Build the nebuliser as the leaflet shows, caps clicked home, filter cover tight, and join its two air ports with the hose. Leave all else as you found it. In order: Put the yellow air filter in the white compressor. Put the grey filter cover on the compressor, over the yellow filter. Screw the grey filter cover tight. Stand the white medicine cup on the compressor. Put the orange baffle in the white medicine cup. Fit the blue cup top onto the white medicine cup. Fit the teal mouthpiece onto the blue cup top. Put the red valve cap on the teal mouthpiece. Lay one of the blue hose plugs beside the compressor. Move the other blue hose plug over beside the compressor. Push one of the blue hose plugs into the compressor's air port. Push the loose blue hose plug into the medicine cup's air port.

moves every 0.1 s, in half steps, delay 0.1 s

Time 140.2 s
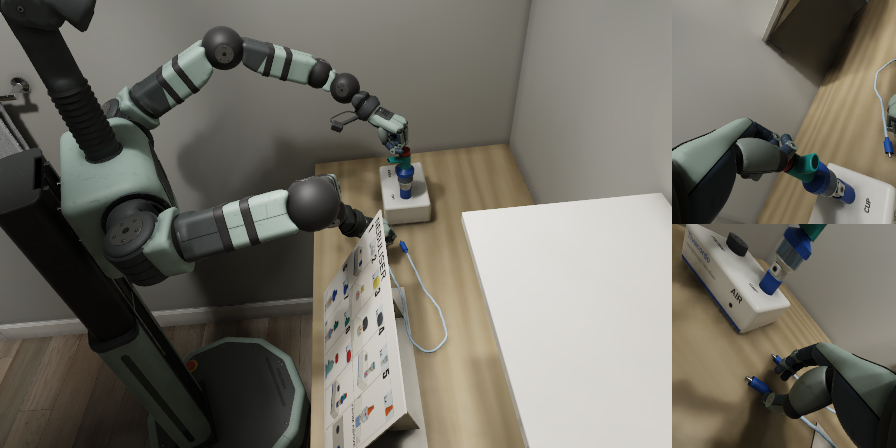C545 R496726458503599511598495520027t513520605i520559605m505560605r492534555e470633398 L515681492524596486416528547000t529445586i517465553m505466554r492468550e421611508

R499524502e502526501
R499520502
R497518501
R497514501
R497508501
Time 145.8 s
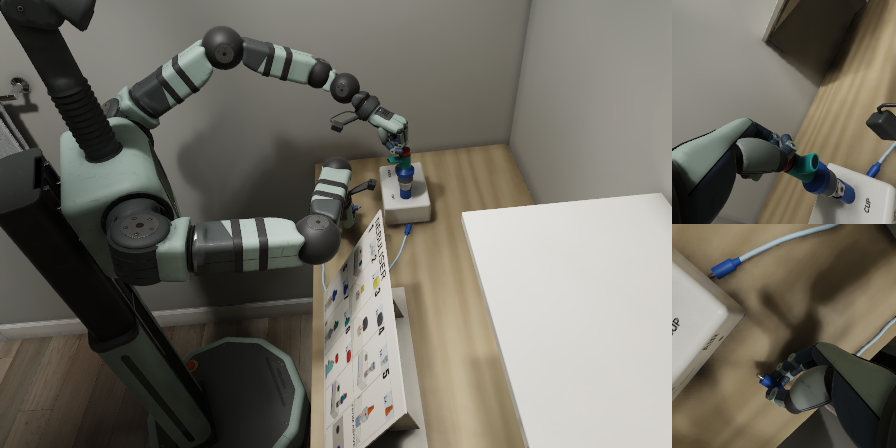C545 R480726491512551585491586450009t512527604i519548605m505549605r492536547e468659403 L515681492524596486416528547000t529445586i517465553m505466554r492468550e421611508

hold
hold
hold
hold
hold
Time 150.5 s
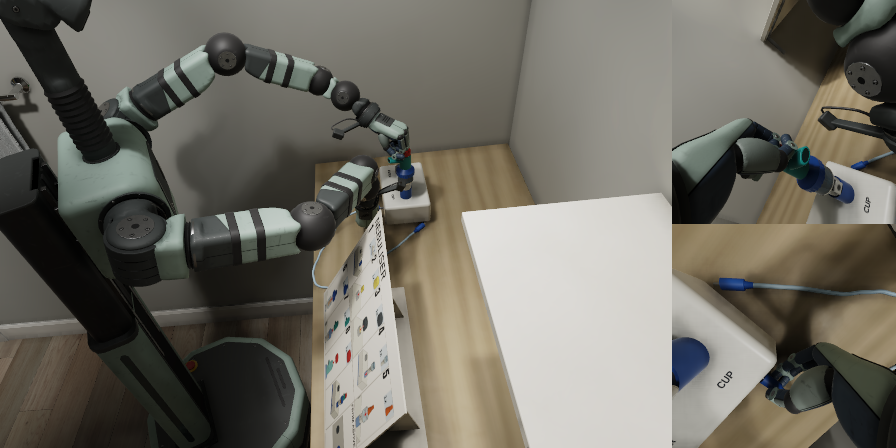C545 R495727490509552585484585450009t512527604i519548605m505549605r492536547e467656410 L516685492527595486417530547000t529445586i517465553m504466553r492468550e422615509

R511500501
R512500499t503513496m500493497 Lm501501501
R509500500t504515495i499492497
Rt504517495m500491496
Rt505517494i499491497 Lm500501500
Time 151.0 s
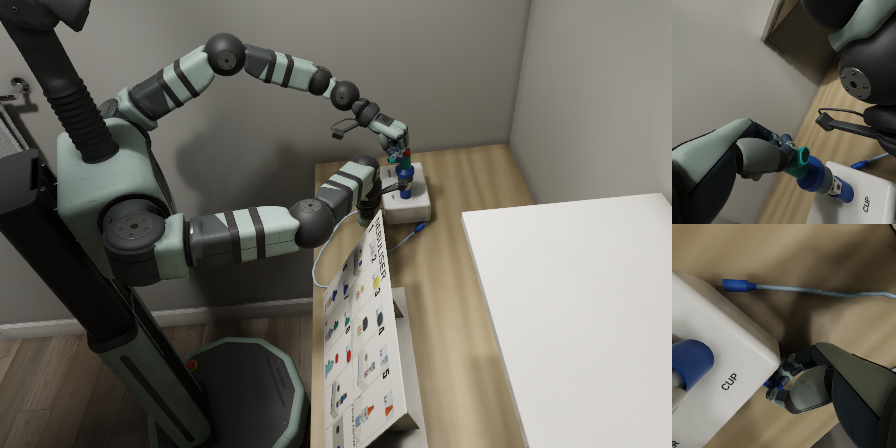C545 R496727490508552585484585450009t512527604i520548605m505550605r492536547e466656411 L516685492527595486417530547000t529445586i517465553m505466554r492468550e422616509

Rt505520493i498490496m499490495
R512498499t505523491i497488495m499488494
R514496498
R514496498
Rt506524490
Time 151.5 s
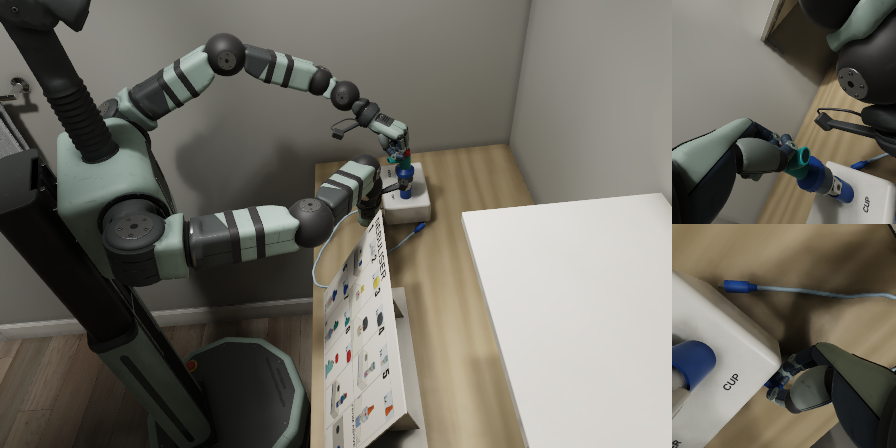C545 R496727490508552585484585450008t511528604i518548605m506549605r492536547e466655411 L516685492527595486417530547000t529445586i517465553m505467553r492468550e423616509

hold
hold
R513496500
R516496499
R516496499
hold
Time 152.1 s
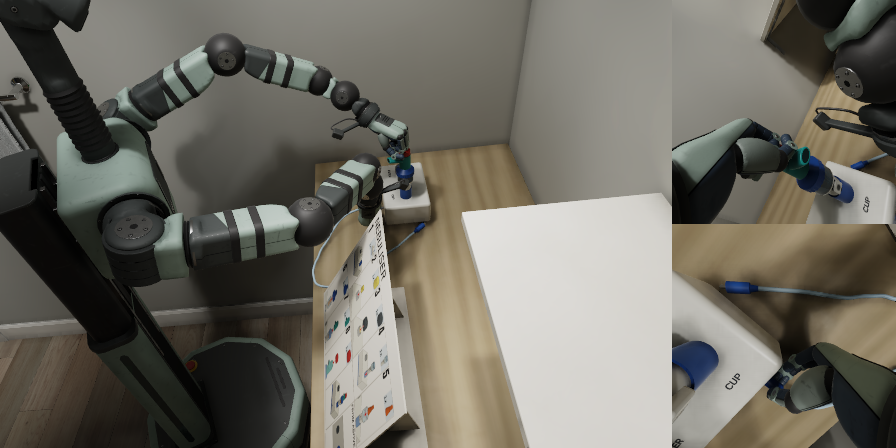C545 R497726490508552585484585450008t511528604i518548605m506549605r492536547e466655411 L515685492527595486417530547000t529445586i517465553m505467553r492468550e423616509

Rt508523491m498488494
hold
Lm499500500
R516500499
R518502500
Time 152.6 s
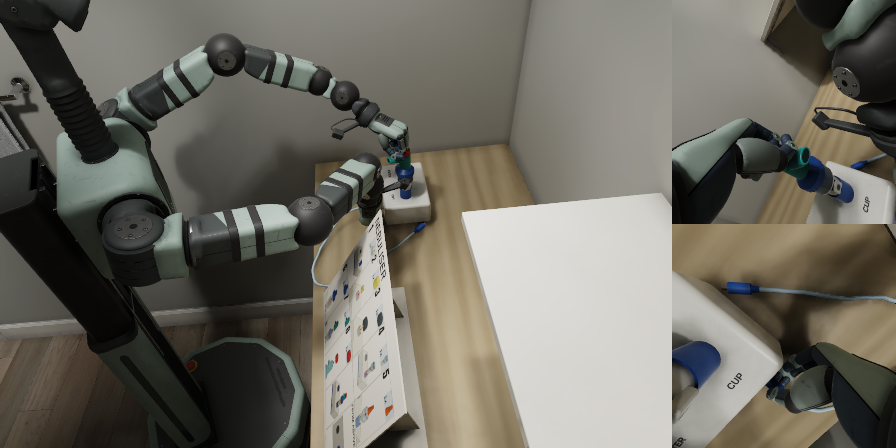C545 R497726490508552585484585450008t511528604i518548605m504549605r492536547e466655412 L516685492527595486417530547000t529445586i517465553m505467553r492468550e423616509

R520500496
hold
R519498493
Lm501500500
R518498500
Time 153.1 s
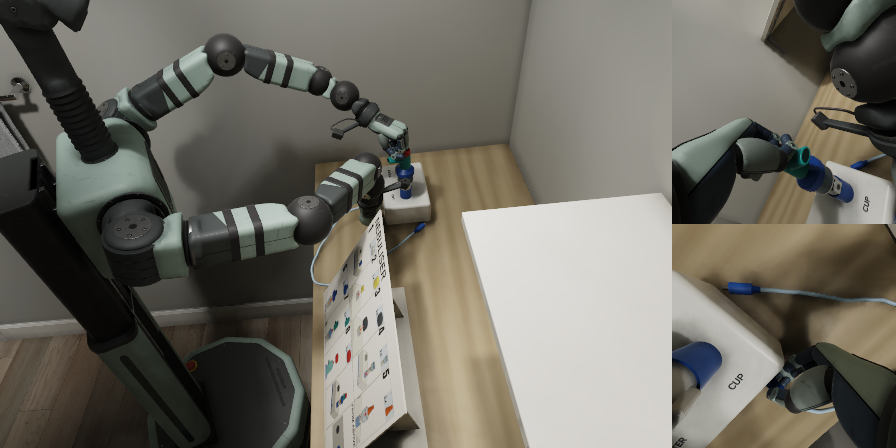C545 R497726490507552585484585450008t511528604i518548605m504549605r492536547e466655412 L515685492527595486417531547000t529445586i517465553m504466554r492468550e423616509

R517498501
R517498501
hold
R517502501 Lm500501501
R517504501
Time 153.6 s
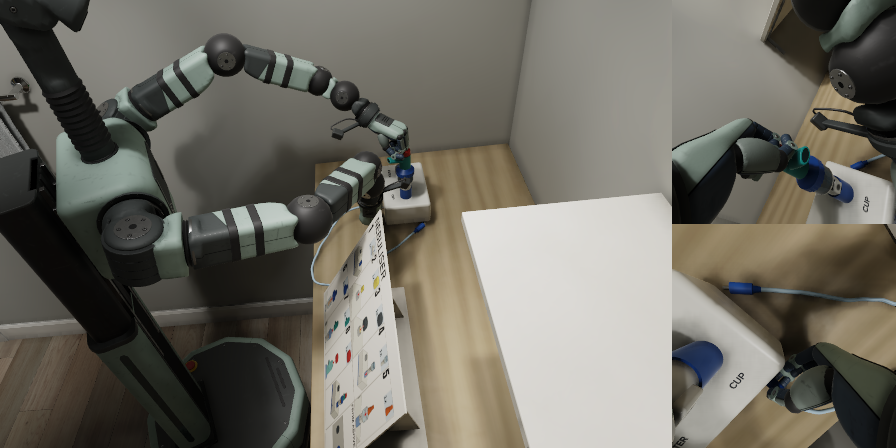C545 R497726491507552585484585449008t511528604i518549605m504549605r492536547e466655413 L515685492527595486417531547000t529445586i517465553m505466553r492468550e423616509

R518504500
hold
R518504495 Lm500501500
R517504492
hold
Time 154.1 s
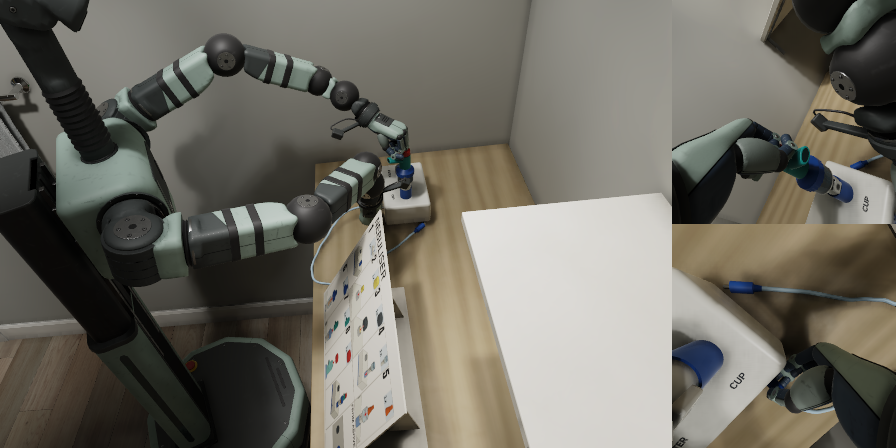C545 R497726491507552585485585450008t511528604i518548605m504549605r492536547e466655413 L515685492527595486417530547000t529445586i517465553m505466554r492468550e423616509

hold
R517500497 Lm499501500
hold
R517498497
Lm500501500
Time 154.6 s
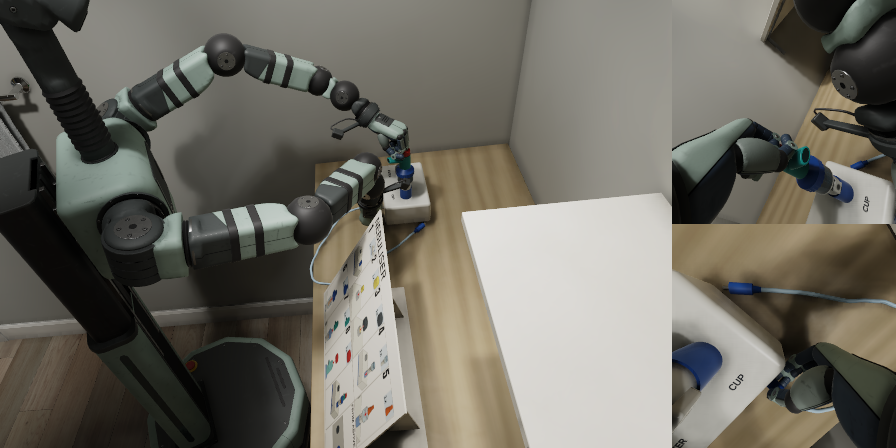C545 R497726490507552585485585450008t510528604i518548605m504549605r492536547e466655412 L515685492527595486417531547000t529445586i517465553m504466554r492468550e423616509

hold
hold
R519500498
R521502497
R523500493
R521498492
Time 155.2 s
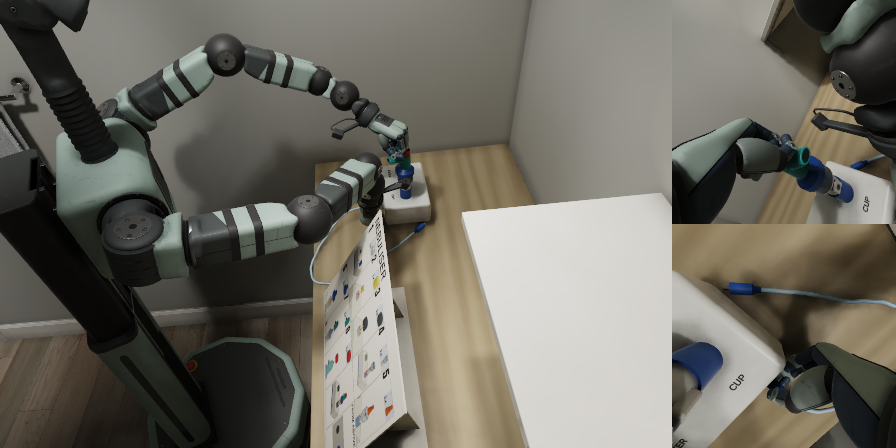C545 R497726490507552585484585450008t510528604i518548605m504549605r492536547e466655413 L515685492527595486417530547000t529445586i517465553m504466554r492468550e423616509

R521498492t505524490i500488495
Lm501501500
R521498499
R518498504
Rt509523490
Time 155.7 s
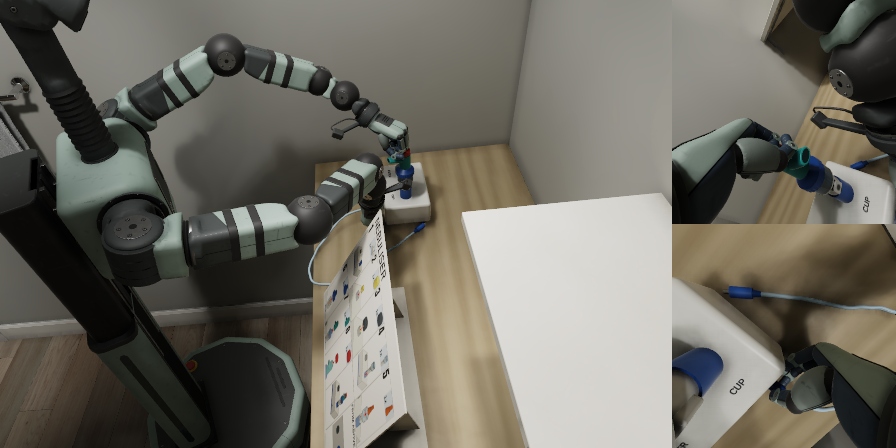C545 R498726490507552585484585449007t507528604i520547605m504550605r492536547e466655412 L515685492527595486417530547000t529445586i517465553m505467554r492468550e423616509

hold
R516500503
R516502503t511523491i497488495
R516502503 Lm499500500
R516502503
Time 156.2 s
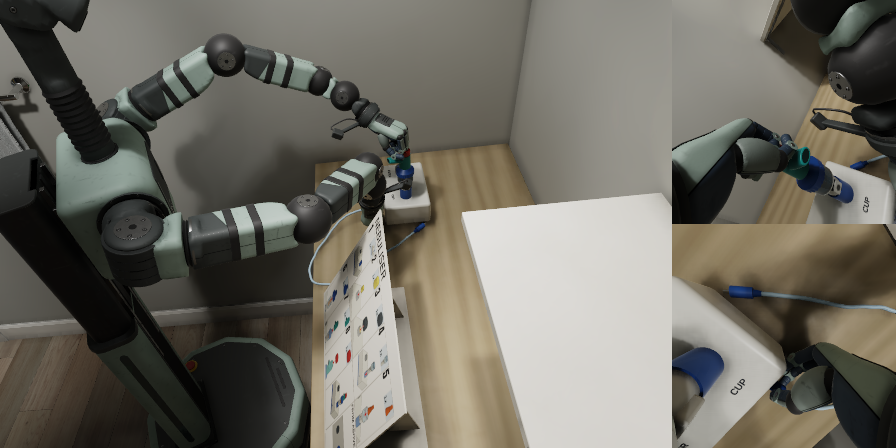C545 R498727490508552585484585449007t507529604i520547605m504550605r492536547e466655413 L515685491527595486417530547000t529445586i517465553m505467553r492468550e423616509

R515502500
R517502497
Rt512523490m501486493
hold
R515498500t513523490
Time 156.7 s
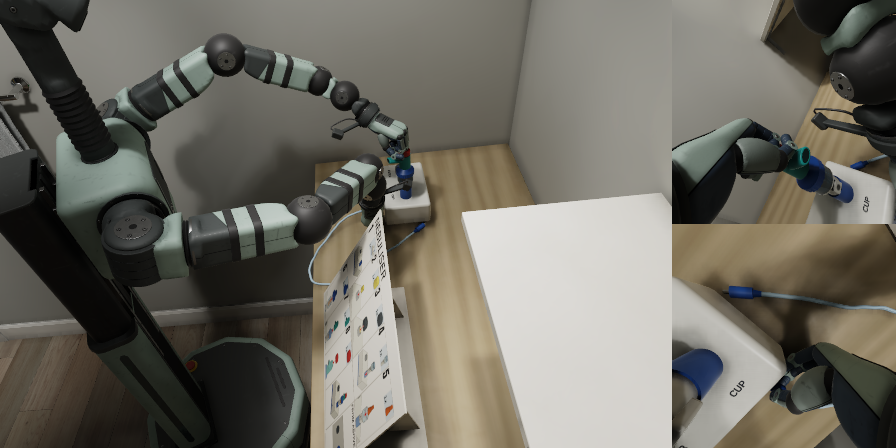C545 R498727490508552585484585449007t507529604i520547605m506550605r492536547e466655413 L515685492527595486417530547000t529445586i517465553m504466553r492468550e423616509

R515496500
Rt514523490m496486493
R517496501
hold
Rt515523490i497488495m500486493
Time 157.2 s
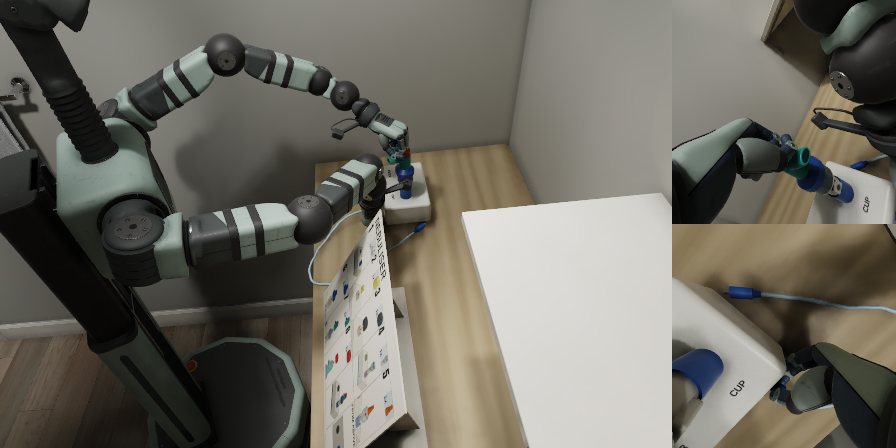C545 R498727490508552585484585449007t507529604i520547605m504550605r492536547e466655413 L515685492527595486417530547000t529445586i517465553m504466553r492468550e423616509

Lm501500500
hold
R518498504
R519498502
R520496500
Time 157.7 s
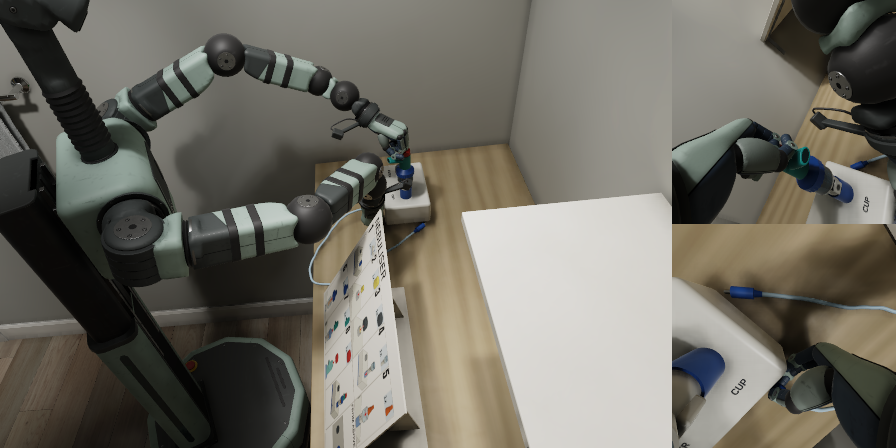C545 R498726490507552585484585449007t509529604i519548605m505549605r492536547e466654413 L515685492527595486417530547000t529445586i517465553m505466553r492468550e423616509

Rt505523490i499488495m499488494
Lm499501500
hold
R517496506
hold
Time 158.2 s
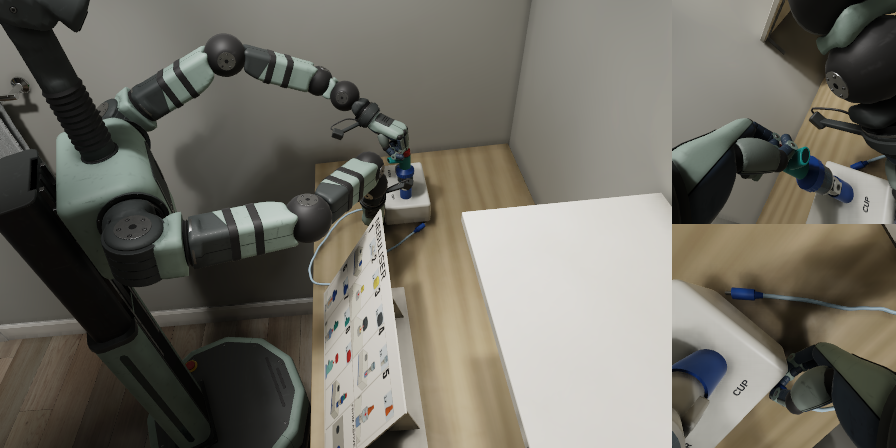C545 R499726490508552585484585449007t508529603i520548605m505550606r492536547e466654413 L515685492527595486417531547000t529445586i517465553m504466553r492468550e423616509

Rt508521491
R517498506
R516502508
hold
hold
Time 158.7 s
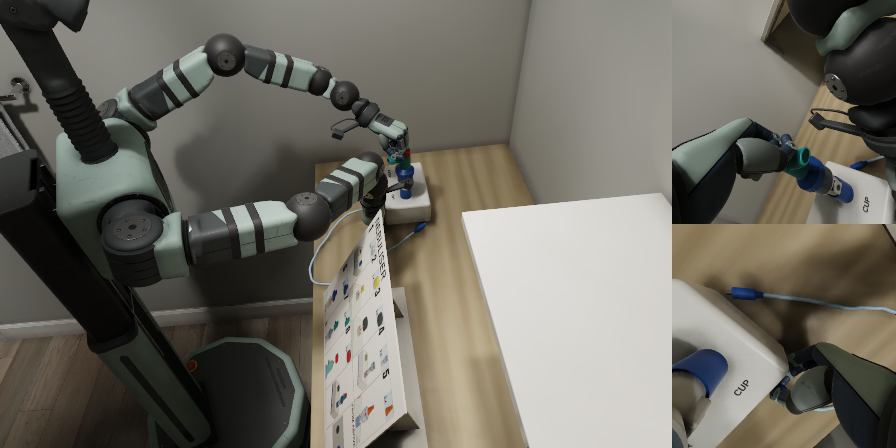C545 R499727490508552585484585449007t508530603i521548605m504551606r492536547e465654414 L515685491527595487417530547000t529445586i517465553m504466553r492468550e423616509

R516500503
R515500500
R516500499 Lm500501501
hold
hold
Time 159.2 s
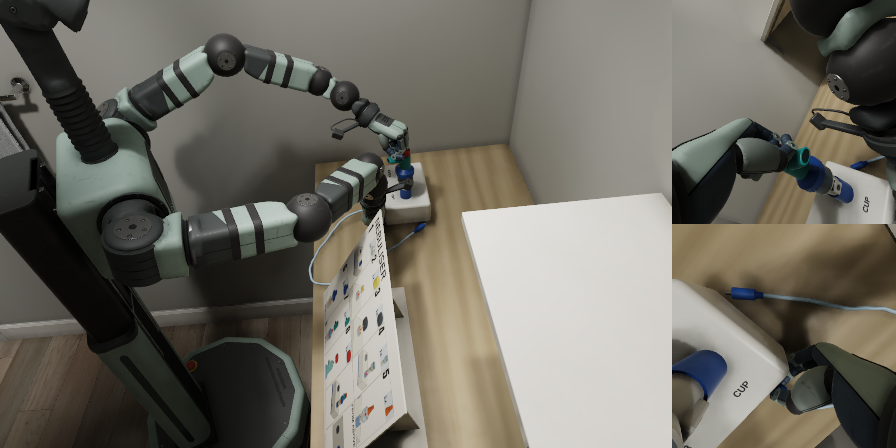C545 R499727490508552585484585449007t507530603i521547605m505551606r492536547e466655414 L515685492527595486417530547000t529445586i517465553m504466554r492468550e423616509

R516496503 Lm501500500
R515496505
hold
hold
hold
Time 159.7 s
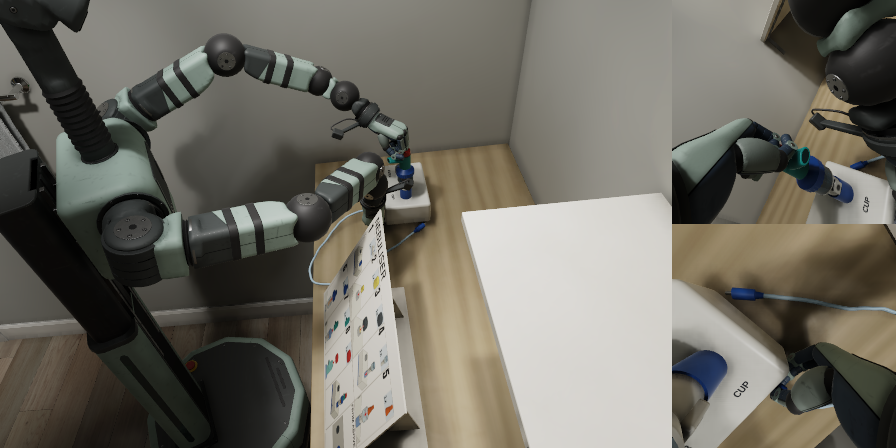C545 R499727490508552585484585449006t507530603i521547605m505551606r492536547e466654414 L515685491527595486417530547000t529445586i517465553m505466553r492468550e423616509

R517494506
R520492509 Lm499501501
R521490507
hold
hold
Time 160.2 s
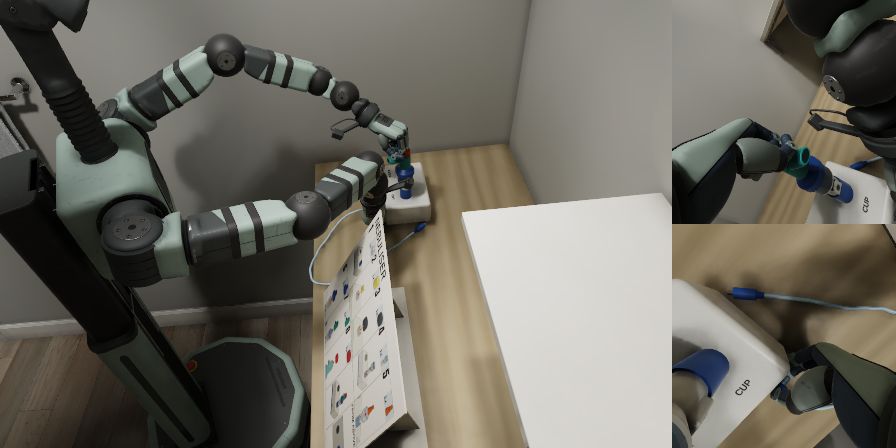C545 R499726490507553585484584449007t507531603i521549605m504551606r492536547e465654415 L515685491527595487417530547000t529445586i517465553m504466554r492468550e423616509

hold
R521492507
R520492509
R519492511
hold
R520496509504502497500
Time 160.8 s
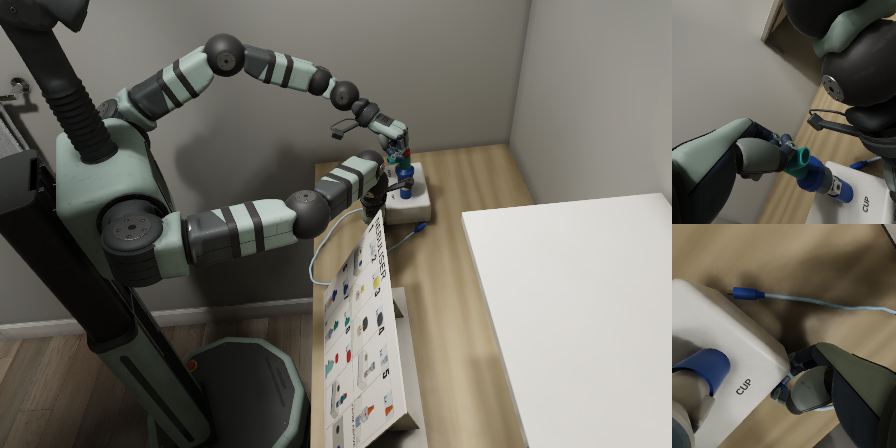C545 R499726490507553585484584449007t508531603i521549606m504552606r492536547e465654416 L515685492527595487417530547000t529445586i517465553m504466554r492468550e423616509

R520498509 Lm501500500
R520498509
hold
R519498507
R520498505 Lm499501500
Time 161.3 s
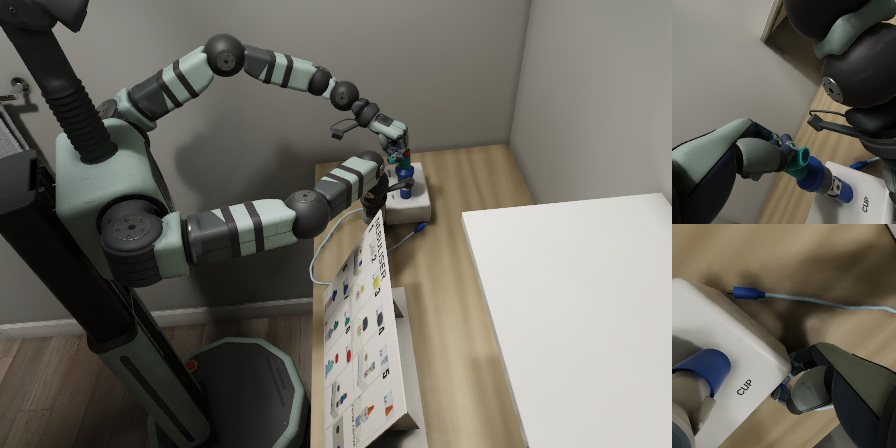C545 R499726491507552585483584449007t507531603i521549606m504552606r492536547e465654416 L515685491527595487417530547000t529445586i517465553m505466554r492468550e423616509

R519498502
hold
R520496505
R519494507
hold
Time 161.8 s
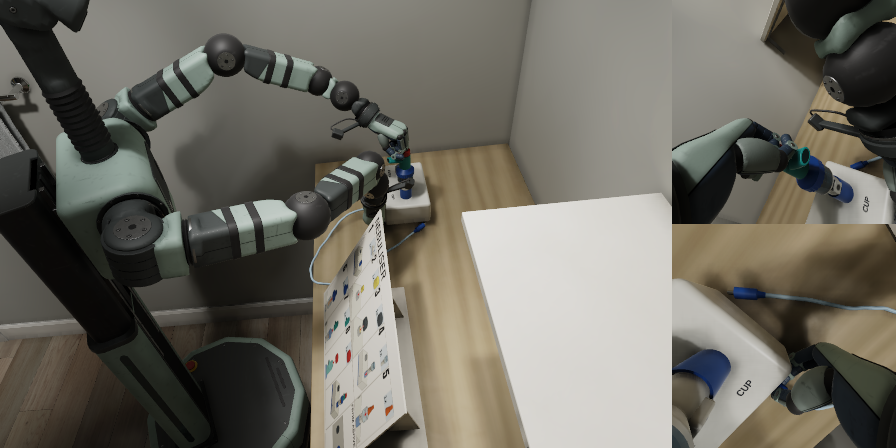C545 R499726490507552585484585449007t507531603i521549605m504552606r492536547e465654415 L515685492527595486417530547000t529445586i517465553m504466554r492468550e423616509

hold
R510498502
R502502501
R500504500
R496504498t507520492i497488495
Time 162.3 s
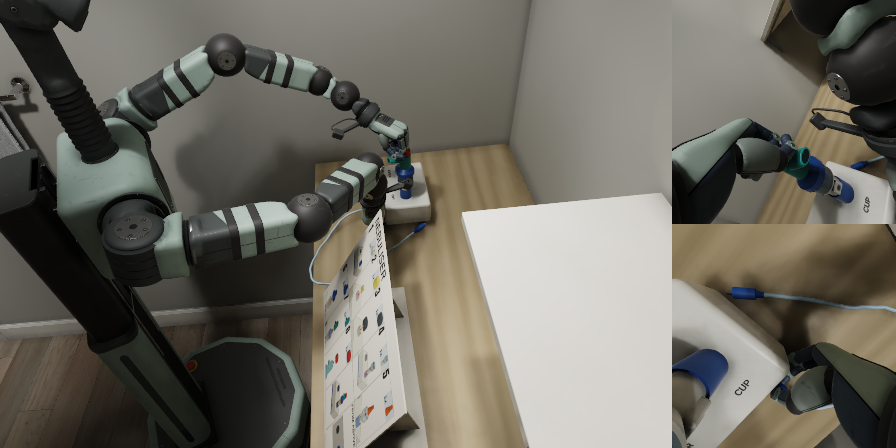C545 R499727490508552585484585450007t508531603i521548605m505551606r492536547e466654413 L516685492527595486417530547000t529445586i517465553m504466553r492468550e423616509

hold
R497502501
Re496510503
hold
Rt507522491i497490496m500487494
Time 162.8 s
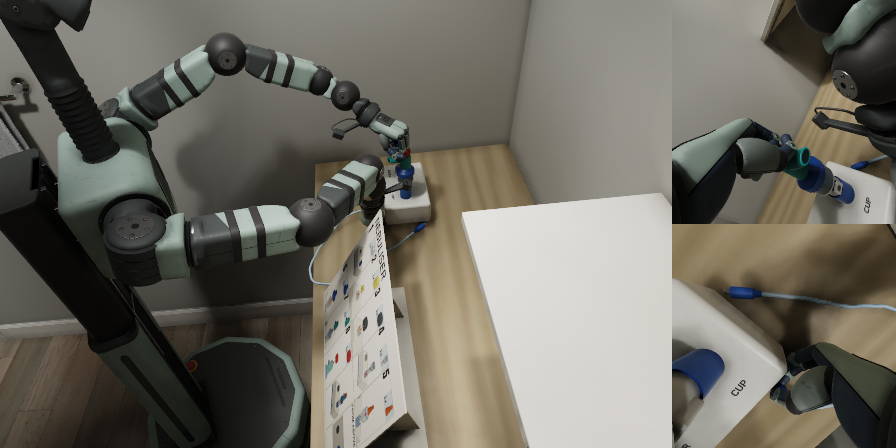C545 R498727490509551585484585450007t508530603i521547605m505551606r492536547e466656412 L516685492527595486417530547000t529445586i517465553m504466553r492468550e423615509

Lm500500501
hold
hold
R499502502
hold
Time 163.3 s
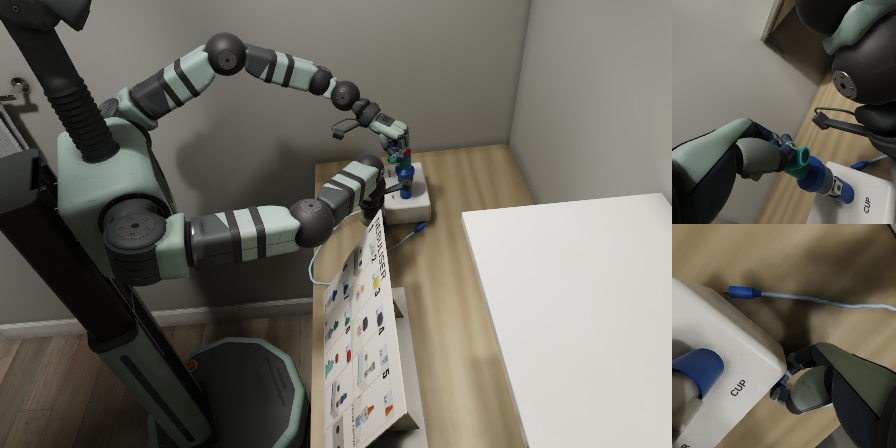C545 R498727490509552585484585450006t508530603i521548605m507551606r492536547e466656412 L516685492527595486417530547000t529445586i517465553m504466553r492468550e423615509

Lm501500501
R499502502
hold
hold
Rt506521492i498491497 Lm500501501
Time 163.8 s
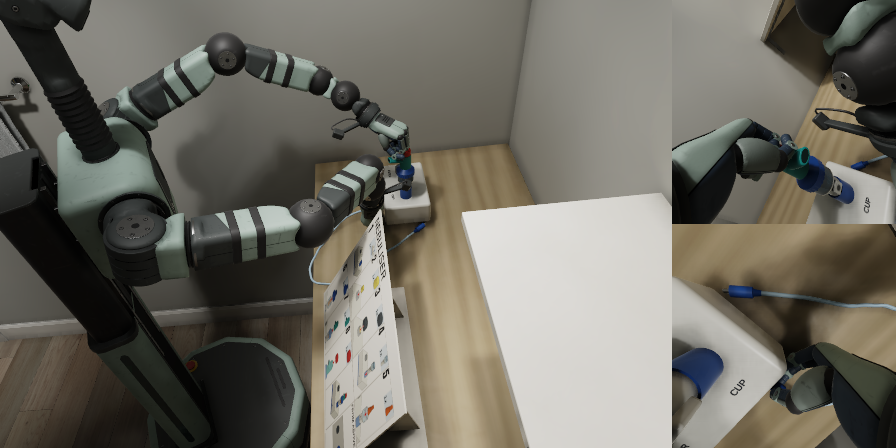C545 R498727490509552585484585450006t508530603i521548605m507551606r492536547e466656412 L516685492527595486417530547000t529445586i517465553m505466553r492468550e422615509

Rt503510497i499496499m499494498
Rt500499500i499500500m500499500
Ri500501500m500501500 Lm499501501
hold
Rt500500499i500501499m500501499
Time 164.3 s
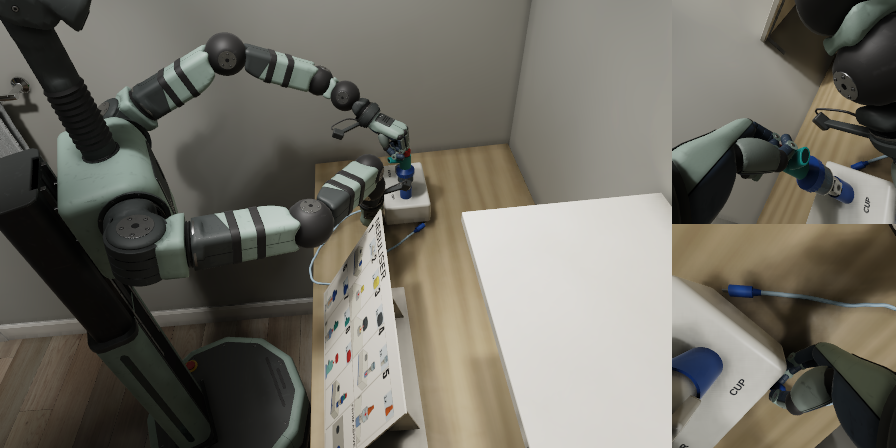C545 R498727490509552585484585450010t508528603i521549606m507553607r492536547e466656412 L516685492527595486417530547000t529445586i517465553m504466553r492468550e422615509

Rt500499499i500501499m500501499
Rt501495500i500506500m500505499r500500501
Rt503494501i499506500m499504499r500499504
Rt503496501i499504500m499502499r500498505
Rt503499501m499499500r500498505
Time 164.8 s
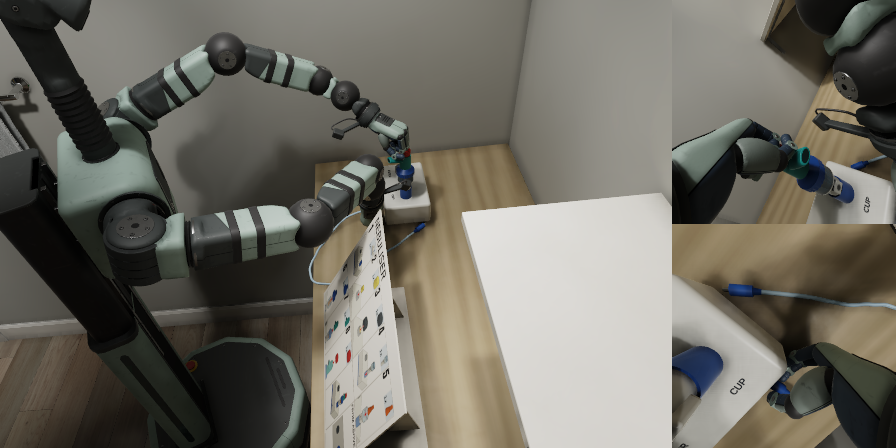C545 R498727490509551585484585450020t510523604i520555605m506557605r492535551e466656412 L516685492527595486417530547000t529445586i517465553m504466554r492468550e422615509

Rm499499500r500499504
Rr500500503
Rt501500500
hold
R496502500500496496500
R489502499501490489500 Lm501500500
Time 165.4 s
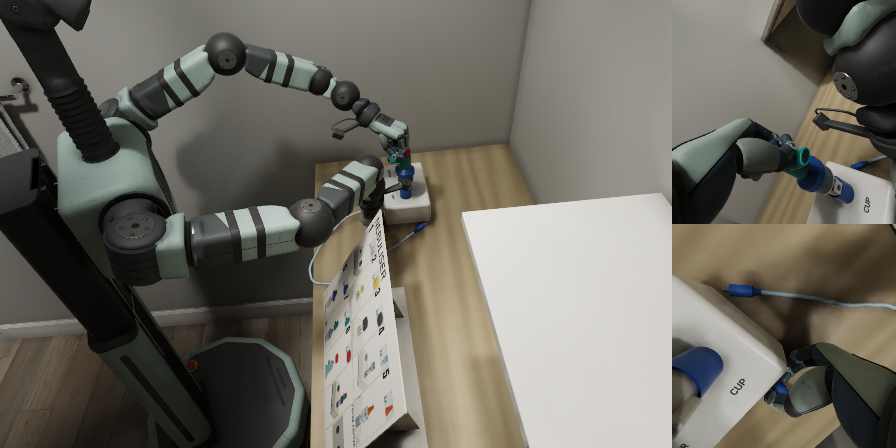C545 R498727490509552585484585450020t512523604i520555605m505556605r492534555e466656412 L516685492527595486417530547000t529445586i517465553m504466554r492468550e423615509

R485502500500486485500
R485502500501486483500
R489502499501488487500
R496502500
Lm500501501
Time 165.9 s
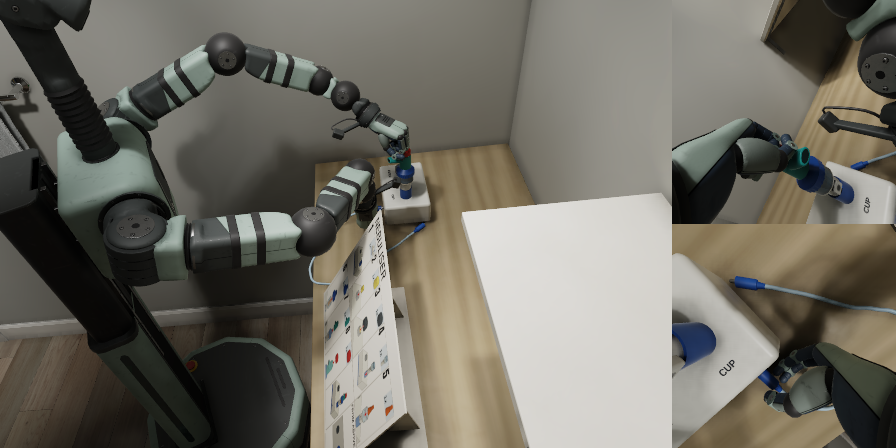C545 R494727490505550587500587450020t512523604i520555605m505556605r492534555e467657407 L516685491527595486417530547000t529445586i517465553m505466553r492468550e423615509

hold
hold
Lm499501501
hold
R503500499
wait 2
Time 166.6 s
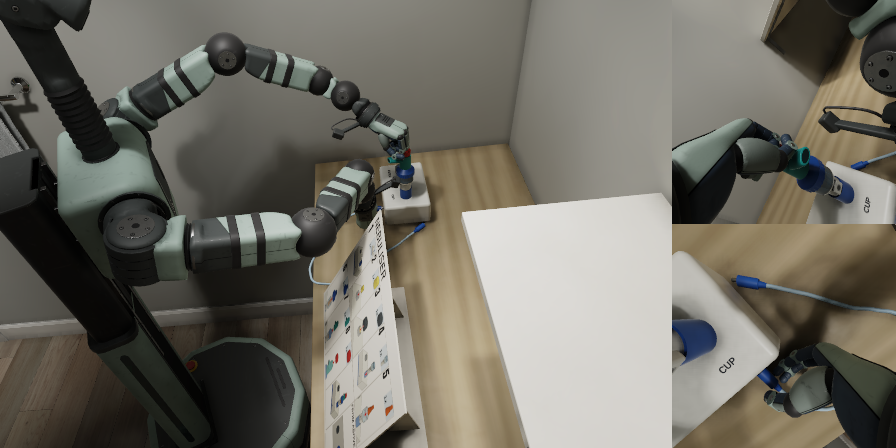C545 R494727490505550587500587450020t512523604i520555605m505556605r492534555e467657407 L516685492527595486417530547000t529445586i517465553m504467554r492468550e423615509

Rt500499500i500501500
Rt500503500i500498500m500496500
Rt500504500i500497500m500495500
Ri500496500m500495500
Rt500504500i500496500m500495500 Lm501500500
Rt500503500i500496500m500495500
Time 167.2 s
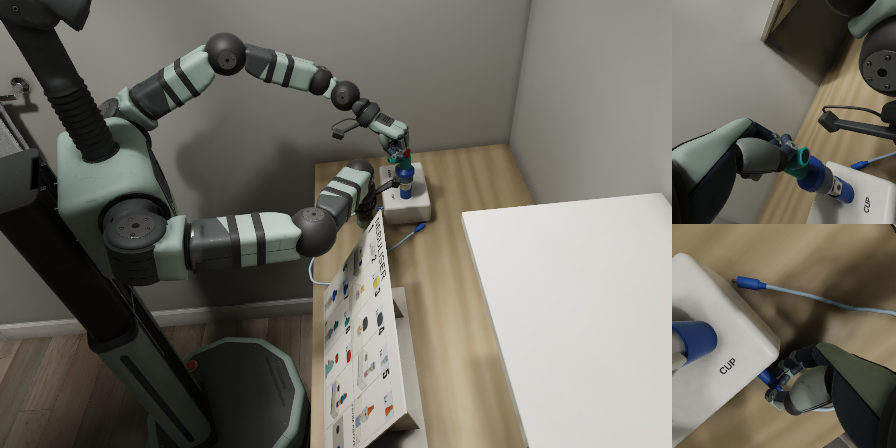C545 R495727490505550587500587450013t512526604i520553605m505551605r492534555e467657407 L516685492527595486417530547000t529445586i517465553m504467554r492468550e423615509

Rt500503500i500496500m500495500
Rt500499500i499500500m500499500
Rt501508498i499497499m499497498
Rt502515494i499494497m499494496r500500498 Lm500500501
Rt502519493i499492497m499492496
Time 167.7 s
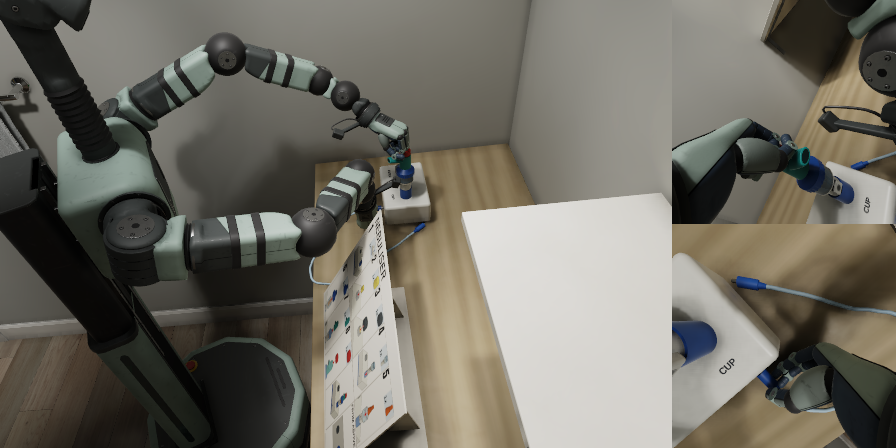C545 R495727490505550587500587450008t513529604i520550605m505548605r492534555e467657407 L516685492527595486417530547000t529445586i517465553m505466553r492468550e423615509

Rt502518493i499491497m500491496r500500497
hold
Rr500500498 Lm499501501
Rt502518493i498491497m499491495r500500498
Rt502515495i498492498m499492497r500500498
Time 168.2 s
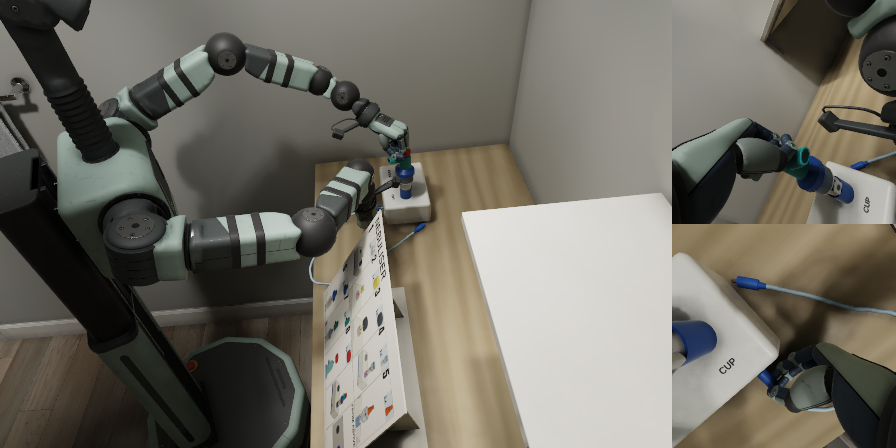C545 R494727490505550586500587450005t513530604i520549605m506547605r492534551e467657407 L516685492527595486417530547000t529445586i517465553m504466554r492468550e423615509

Rt501509498i499495499m499495498r500500498
Rt501506499i499497499m499496499r500501499
hold
Rt501509497i499495498m500495498r500501501
R503500499t501510497m500494498 Lm501500500
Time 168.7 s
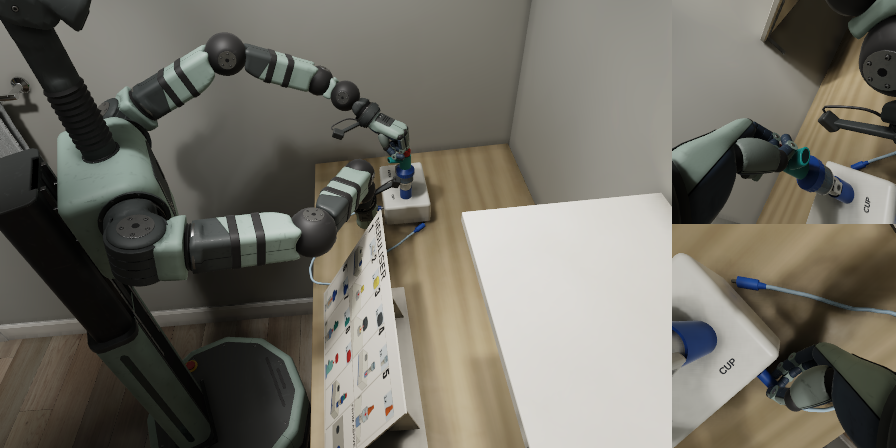C545 R495727490505550587500587450007t512529605i519550605m505547606r492535549e467657407 L516685492527595486417530547000t529445586i517465553m504466554r492468550e423615509

R504498497t501511496i500494498m500494497
R506498496
R512498499t501508498i499496499m499496498
R515500500 Lm500501501
R515500500r500499501
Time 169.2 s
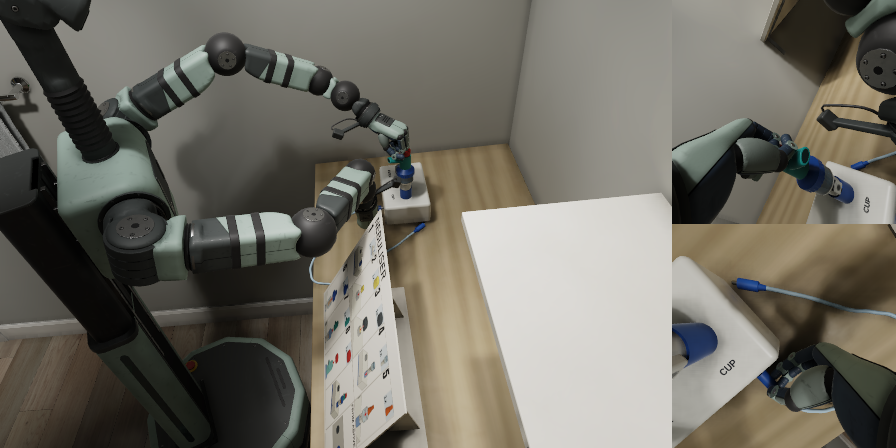C545 R495727490505550586500587450003t512531604i520548605m505546605r492535550e467657406 L516685492527595486417530547000t529445586i517465553m505466553r492468550e423615509

R515500500
hold
hold
R517498497
R522498495
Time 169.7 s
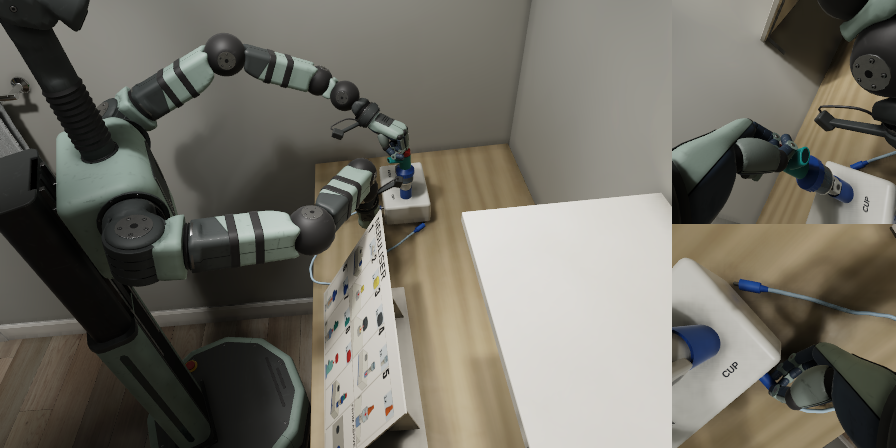C545 R496727490504550586500586450002t511532604i519548605m504546606r492534551e467656407 L515685492527595486417530547000t529445586i517465553m505466554r492468550e423616509

R523496493
R522494495t502503499i500496499m501494497r500500501 Lm499501500
R521494499
R520494505t501502499m501493497
R522496506
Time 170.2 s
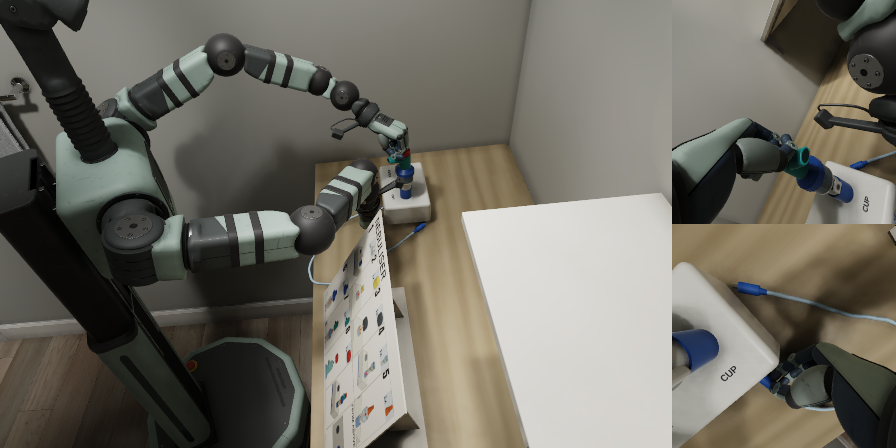C545 R496727489503551586500586449000t512535603i520547605m504548606r492534552e467656407 L515685492527595486417530547000t529445586i517465553m504466554r492468550e423616509

R522500504
R522500499 Lm500501500
R521500497
R521496499
hold
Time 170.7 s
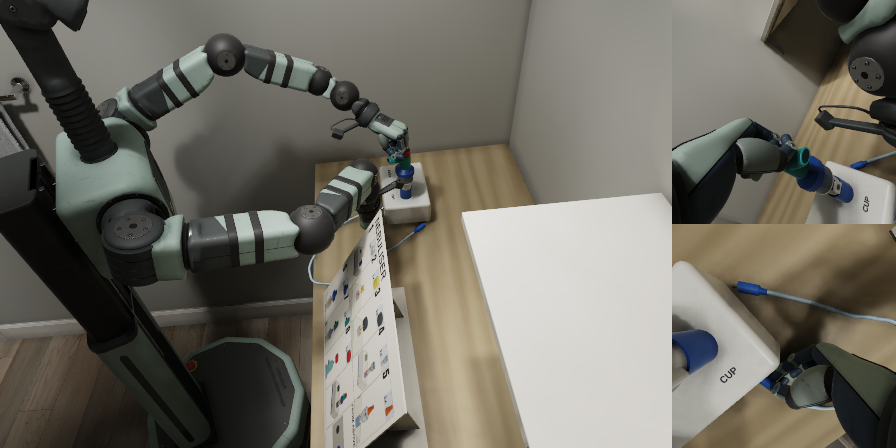C545 R496727489503551586500586449000t512536603i520547605m504548607r492534552e467656407 L515685492527595486417530547000t529445586i517465553m504466554r492468550e423616509

Lm501500500
hold
R522494501
hold
R520494500
